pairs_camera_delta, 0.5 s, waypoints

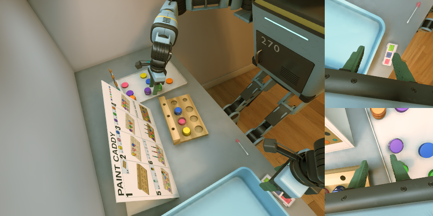R -46 -96 833, -18 65 74, -32 -75 58, 47. L 308 196 464, 0 50 87, 80 -53 30, 60. Base. Camera 683, -8 -59 -80

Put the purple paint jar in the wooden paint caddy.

R: position x=-36 y=-23 z=+26 rotation rx=-0.4 ry=-0.2 rz=+0.2 | L: position x=+0 y=+0 z=+0 rotation rx=+0.0 ry=+0.1 rz=-0.1 | base forward=+0 left=+0 turn_left=+0.0
